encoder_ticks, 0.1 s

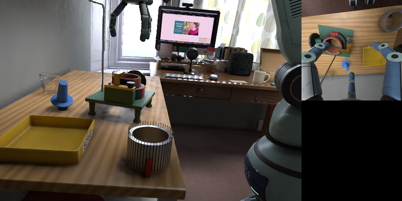R joints 18 5 83 3 80 -73, 435 -133 299, 2 -2 -100, 57 82 -1, 116, tips 0 -67 147, 57 33 147, -57 33 147. Torso joints 151. Base. Camera 386 611 320, -2 -95 -30, -100 0 8
2253,2103,2995,2081,2957,1212,116,0,-67,147,57,33,147,-57,33,147,151,0,0,2048

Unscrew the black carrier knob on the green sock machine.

2251,2101,3051,2072,2890,1482,100,0,-62,147,47,27,147,-47,27,147,151,0,0,2048
